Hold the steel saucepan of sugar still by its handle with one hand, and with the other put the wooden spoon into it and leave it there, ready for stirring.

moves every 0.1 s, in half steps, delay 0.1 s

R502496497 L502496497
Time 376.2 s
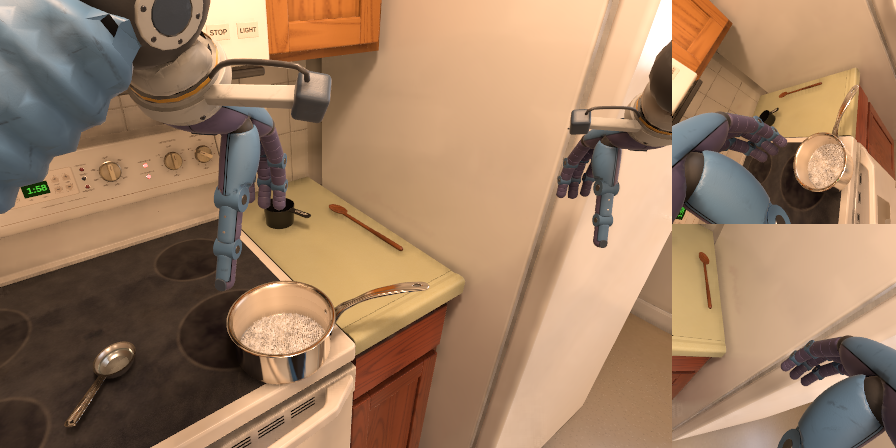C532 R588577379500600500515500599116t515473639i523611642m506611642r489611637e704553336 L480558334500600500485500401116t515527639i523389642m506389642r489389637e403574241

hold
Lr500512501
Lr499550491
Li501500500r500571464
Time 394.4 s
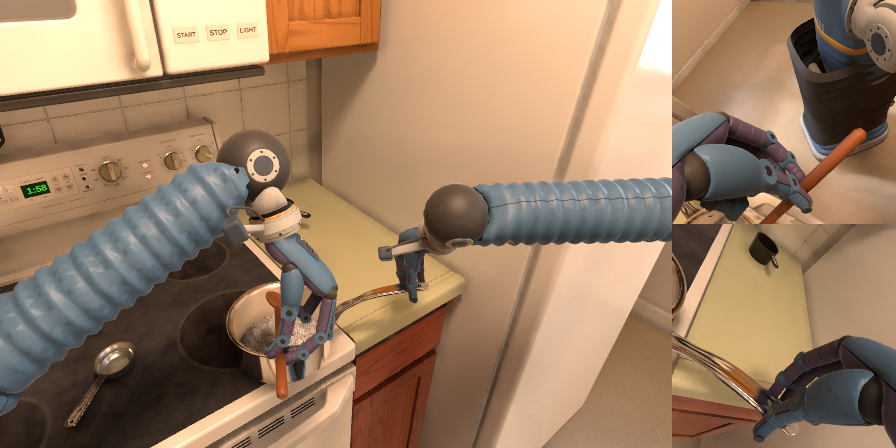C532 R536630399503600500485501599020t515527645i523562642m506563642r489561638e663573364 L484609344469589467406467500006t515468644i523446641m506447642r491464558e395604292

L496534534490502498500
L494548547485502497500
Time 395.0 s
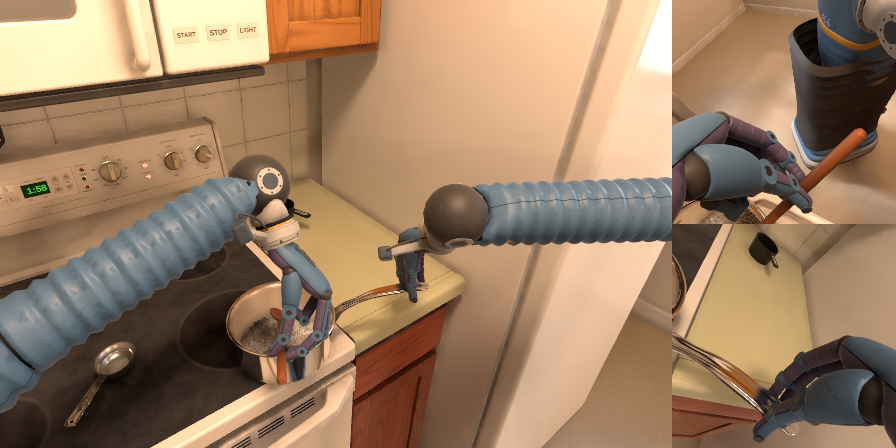C532 R536630399503600500485501599020t515527645i523562642m506563642r489561638e663573364 L482622357470584455405469505006t515468644i523446641m506447642r491464558e397600296

L500522517497502498500
L500518514
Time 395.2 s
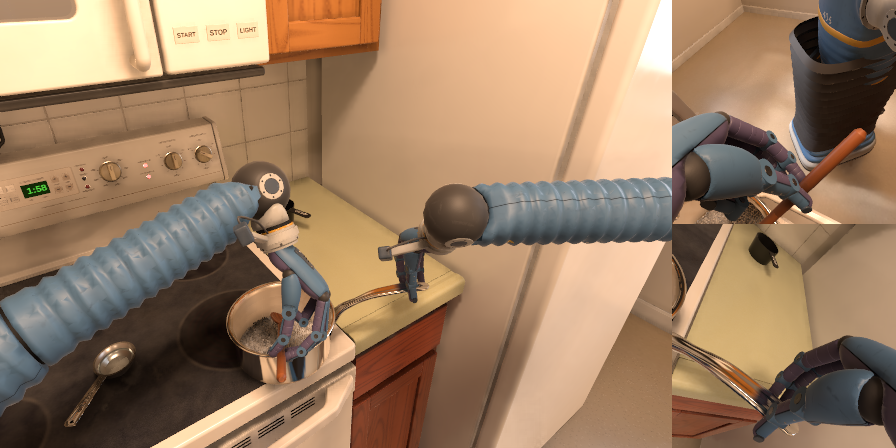C532 R536630399503600500485501599020t515527645i523562642m505563642r489561638e663573364 L482626359471584454405470507006t515468644i523446641m506447642r491464558e397599298

L499518512500500500500
L500518510
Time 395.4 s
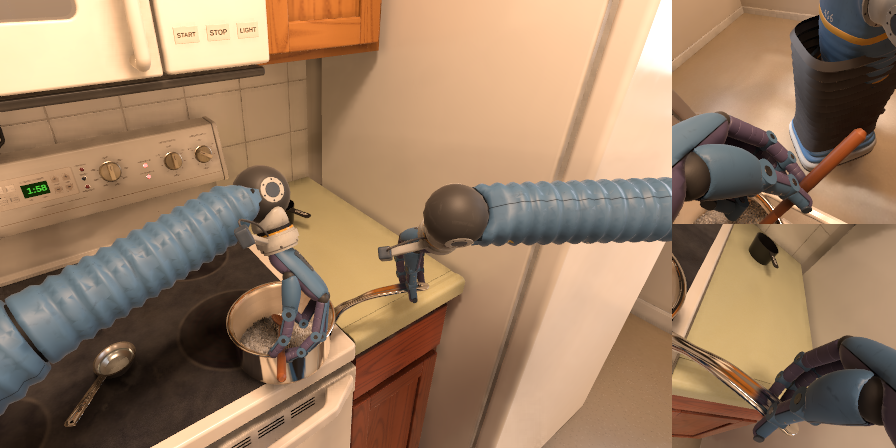C532 R536630399503600500485501599020t515527645i523562642m505563642r489561638e663573364 L481628361471583453405470507006t515468644i523446641m506447642r491464558e398598298

L500518510
L501510506
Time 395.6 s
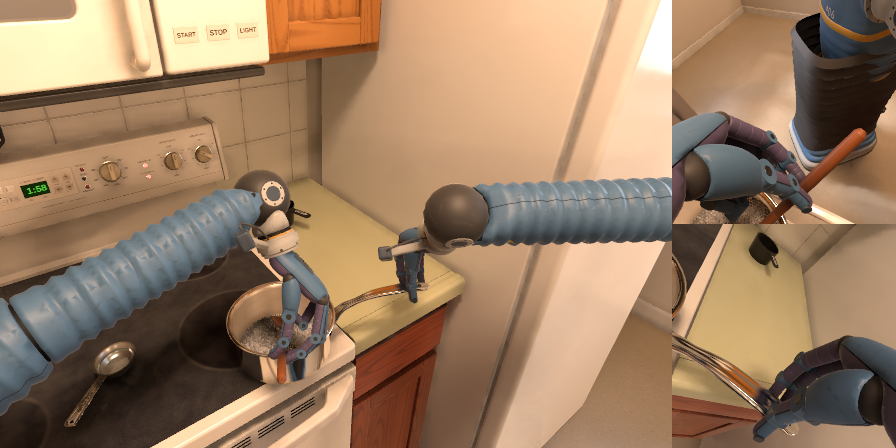C532 R536630399503600500485501599020t515527645i523562642m505563642r489561638e663573364 L481630362471583453405470507006t515468644i523446641m506447642r491464558e398598299

hold
hold
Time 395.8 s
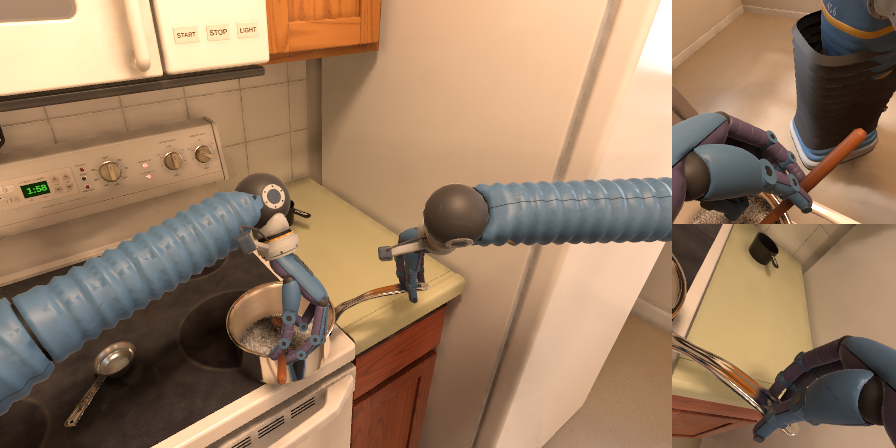C532 R536630399503600500485501599020t515527645i523562642m505563642r489561638e663573364 L481632363471583453405470507006t515468644i523446641m506447642r491464558e398598299

hold
Lt502481498i499507497m499509496
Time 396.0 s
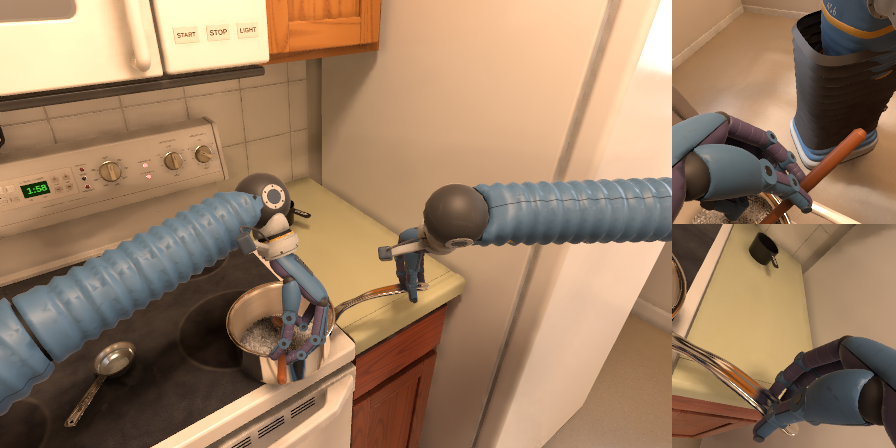C532 R536630399503600500485501599020t515527645i523562642m505563642r489561638e663573364 L481632363471583453405470507006t515468644i523446641m506447642r491464558e398598299

Rt501512499i500494498m500495497r500498500 L503492500t500496500i500502499m500502499
Rt500504500i500498499m500498499r500499500 L509476504500500503500t500501500i500499500m500499500
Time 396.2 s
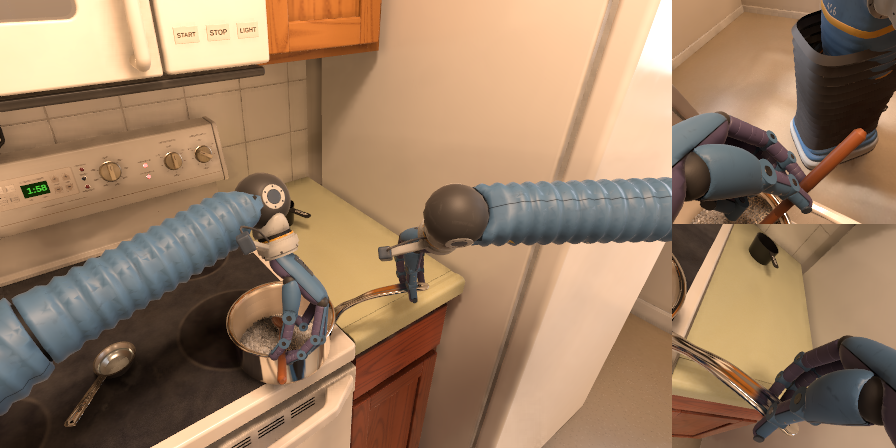C532 R536630399503600500485501599020t515527645i523562642m505563642r489561638e663573364 L481631363471583453405470507007t515469644i523446642m506447642r491464558e398598299

Rt500500501i500501500m500501500r500501500 L514456507t500499500
Rt500500501 L515440496t501500500
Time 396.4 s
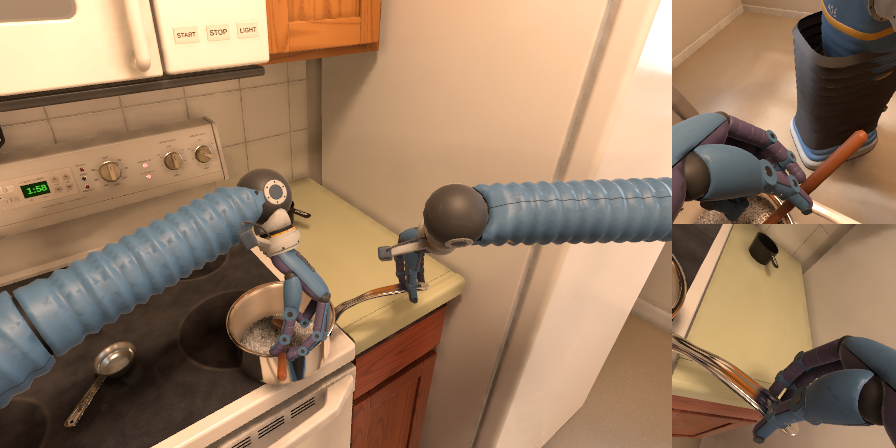C532 R536630399503600500485501599022t515526645i523563642m505563642r489561638e663573364 L482629364470583453405469507008t515469644i523446641m506446642r491464558e399596300

Rt500501500 L512432476t500503500i500498500m500498500r500502505
Rt500500499 L509422460t500507500i500494500m500495500r500502506
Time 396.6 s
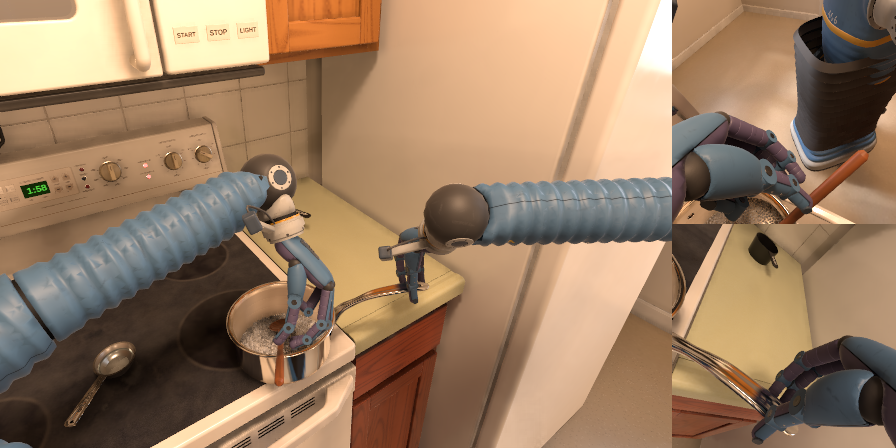C532 R536630399503600500485501599024t515525646i523564642m505564642r489562638e663573364 L483623363470583453405469507008t515469644i523445641m506446642r491464558e400591300

Rt500497500i500503500m500503500r500503500 L508414450t499510500i500491501m500492500r500502507
Rt500490500i500507500m500507500r500508500 L508412447t500511500i500489501m500490500r500502506
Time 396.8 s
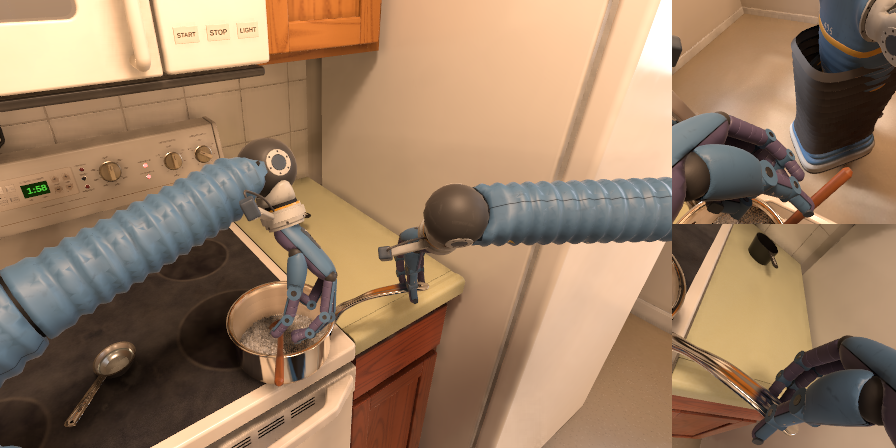C532 R536630399503600500486500599025t515525645i523564642m505565642r489562638e663573364 L484614359470583454405469507016t515473644i523441641m506442642r491466563e400590299

R502492497t500494500i500503500m500503500r500503500 L510416451t500512500i500489500m500490500r500502506
R502472497t500494499i500502500m501503500r500503500 L509432460t500510500i500492500m500492500e500494493
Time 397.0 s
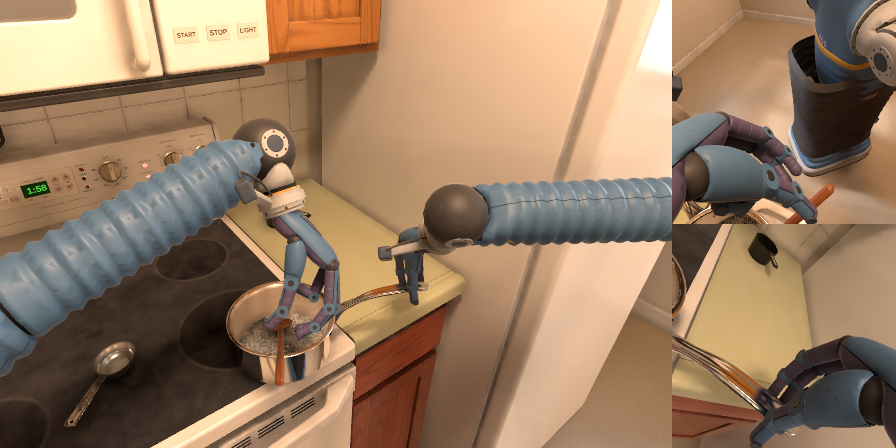C532 R536630399503600500486500599035t515519645i523568642m505569642r489567638e663573364 L484606353470584454405469507030t515480644i523434642m506435642r491468568e400589297

R502450497t500494499i500504500m501504500r500505499 L506450470i500497500
R503432495t500491499i500508500m500508500r500509500 L503472482
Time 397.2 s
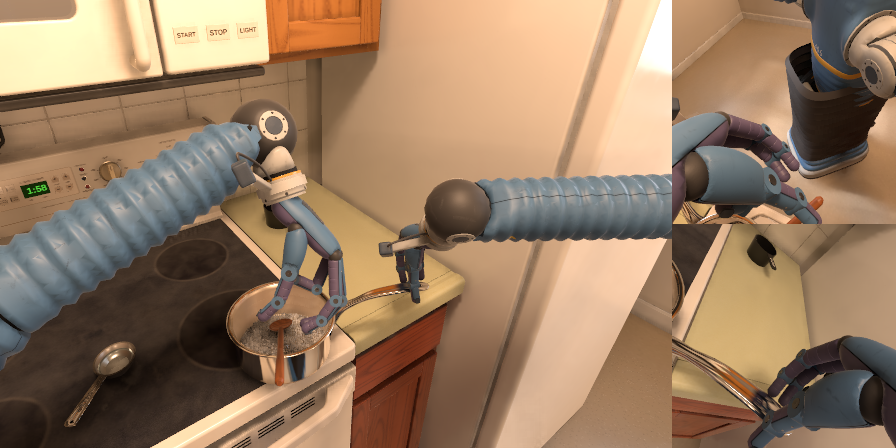C532 R536627399503600500486500599038t515516645i523569642m506570642r489568638e663572363 L485599350470583454405469507042t515487644i523429642m506430642r491469570e400587295

R505424489t500491499i500508500m500508500r500509500
R510416482i500504500m500504500
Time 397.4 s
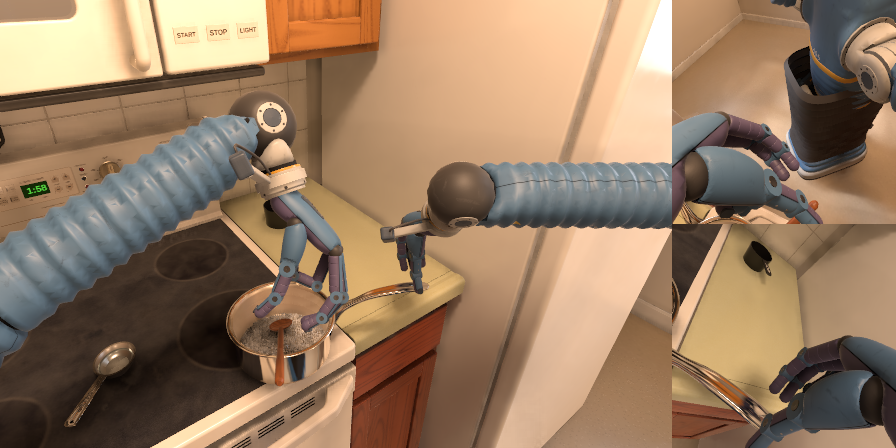C532 R536620398503600500486500599050t515510644i523575642m506576642r489574638e663570362 L485597349470583454405469507044t515488644i523429642m506429642r491469570e400587295

R515416479
R514426480t500498500m500499500
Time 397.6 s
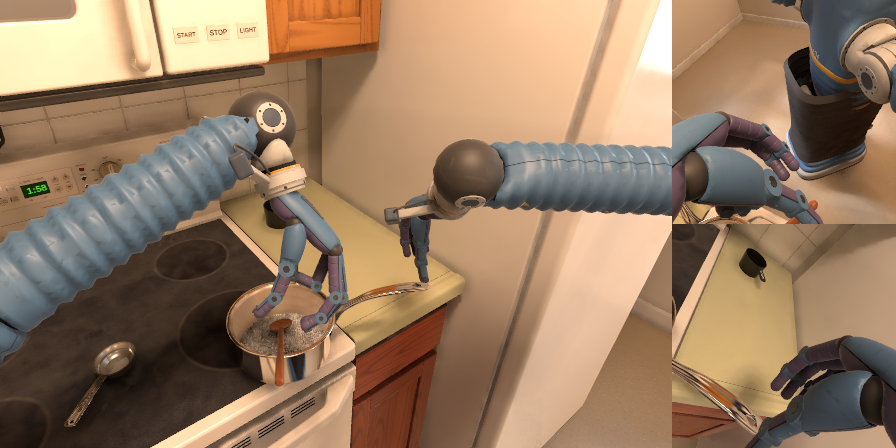C532 R537611397503600500486500599056t514507644i523577642m506578642r489578638e663566360 L485597349470583453405469507044t515488644i523429642m506429642r491469570e400587295

R510444485
R506468492
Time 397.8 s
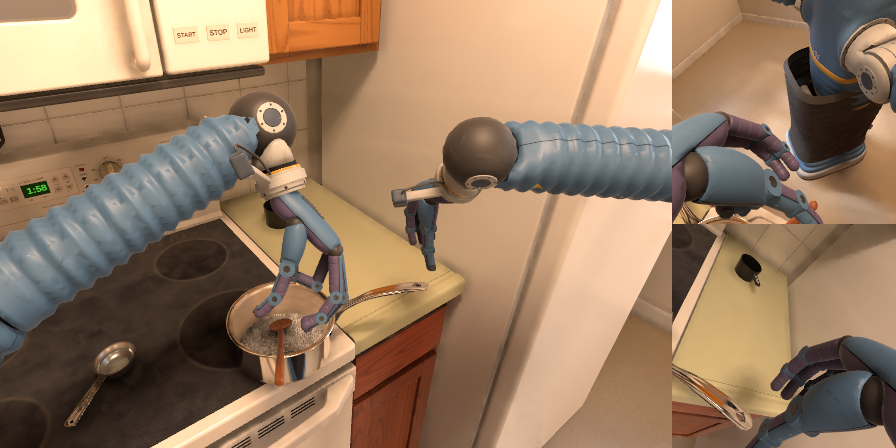C532 R538604395503600500486500599057t514506644i523577642m506578642r489578638e665562358 L485597348470583453405469507044t515488644i523429642m506429642r491469570e400586295

R503486495
hold
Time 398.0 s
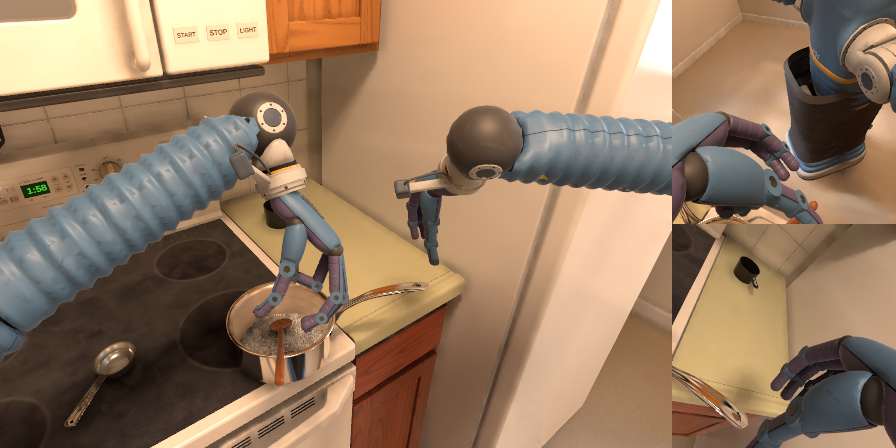C532 R539602394503600500486500599057t514505644i523577642m506577642r489578638e665561357 L485597349470583453405469507044t515488644i523429642m506429642r491469570e400586295

hold
hold
hold
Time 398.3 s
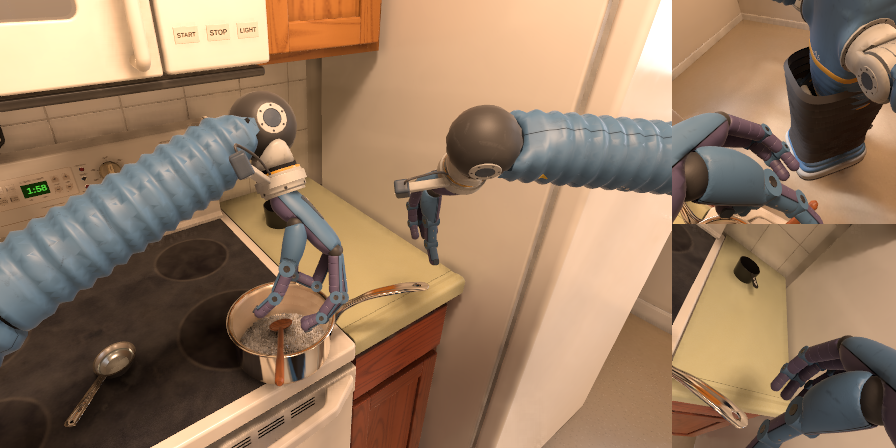C532 R539602394503600500486500599057t514505644i523577642m506577642r489578638e665561357 L485597349470583453405469507044t515488644i523429642m506429642r491469570e400586295

hold
R502498497
hold
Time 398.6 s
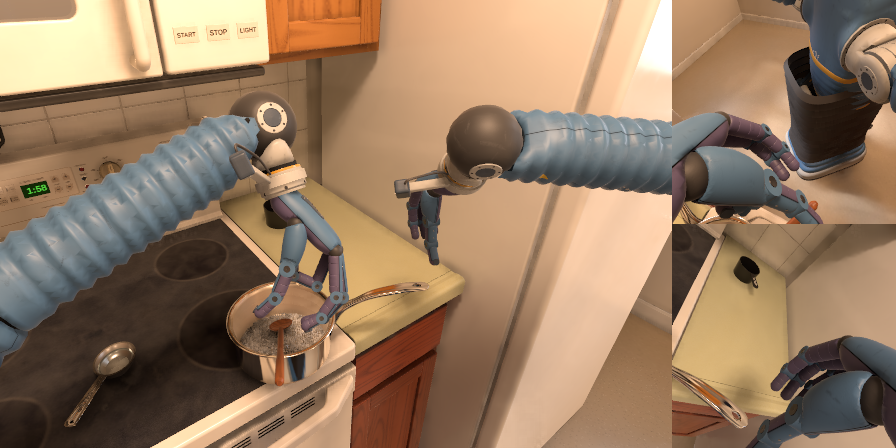C532 R539602394503600500486500599057t514505644i523577642m506577642r489578638e665561357 L485597349470583453405469507044t515488644i523429642m506429642r491469570e400586295

hold
hold
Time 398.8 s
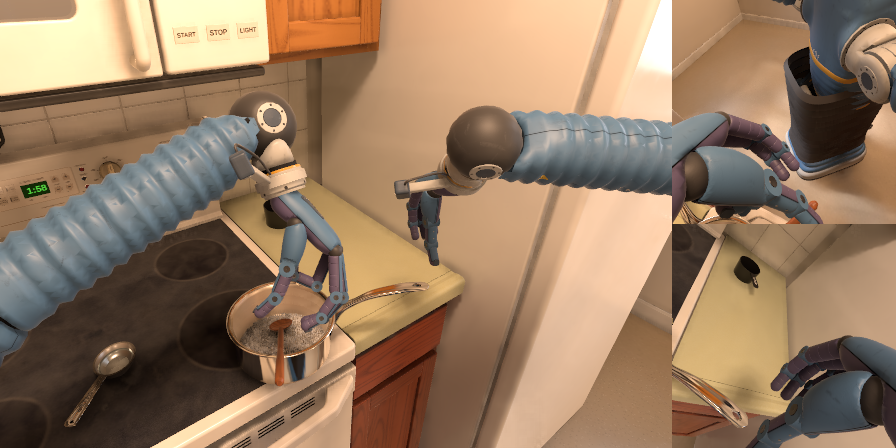C532 R539602394503600500486500599057t514505644i523577642m506577642r489578638e665561357 L485597349470583453405469507044t515488644i523429642m506429642r491469570e400586295

hold
hold
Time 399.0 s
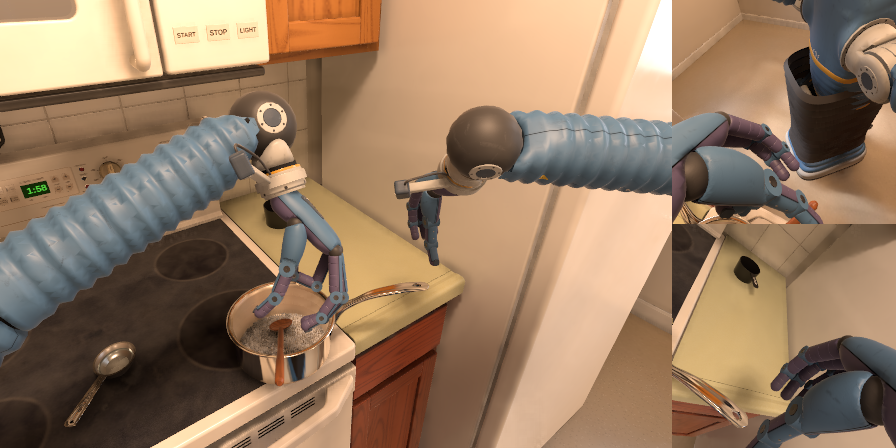C532 R539602394503600500486500599057t514505644i523577642m506577642r489578638e665561357 L485597349470583453405469507044t515488644i523429642m506429642r491469570e400586295

hold
hold
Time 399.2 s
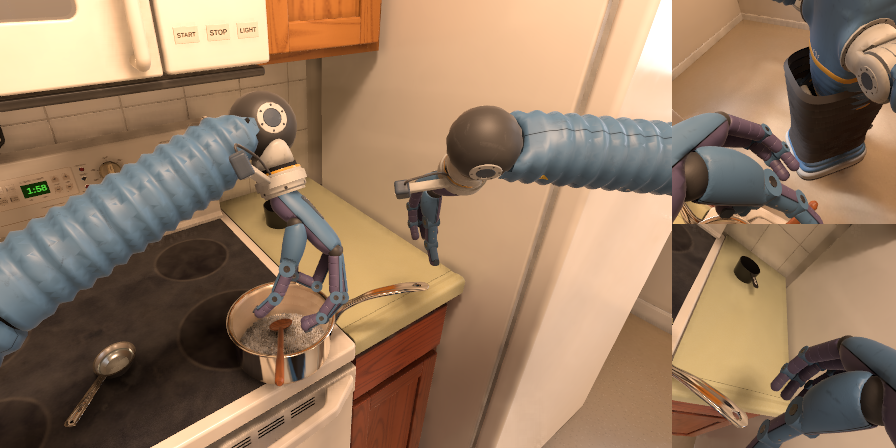C532 R539602394503600500486500599057t514505644i523577642m506577642r489578638e665561357 L485597349470583453405469507044t515488644i523429642m506429642r491469570e400586295

hold
hold
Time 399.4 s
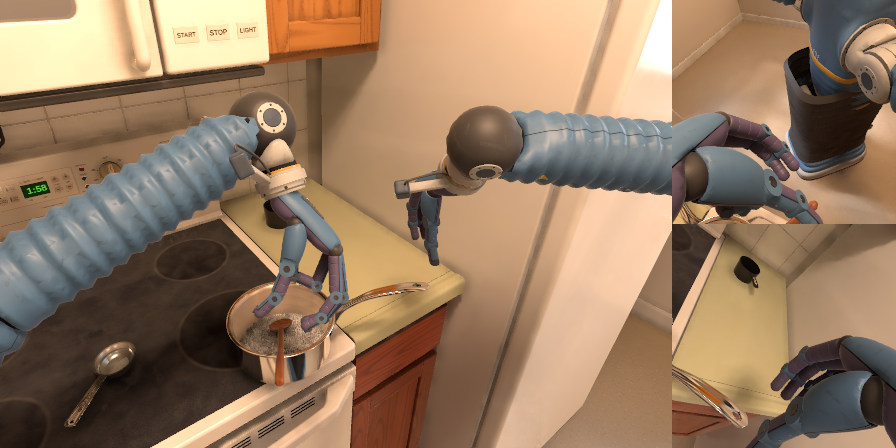C532 R539602394503600500486500599057t514505644i523577642m506577642r489578638e665561357 L485597349470583453405469507044t515488644i523429642m506429642r491469570e400586295

hold
hold
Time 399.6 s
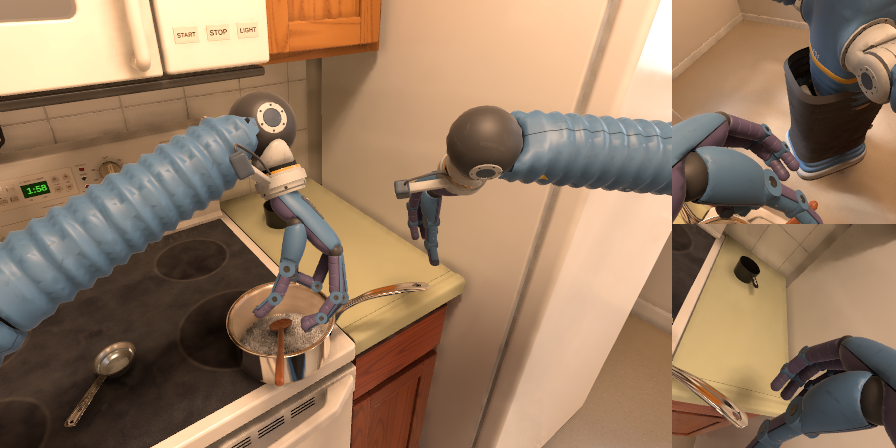C532 R539602394503600500486500599057t514505644i523577642m506577642r489578638e665561357 L485597349470583453405469507044t515488644i523429642m506429642r491469570e400586295

done
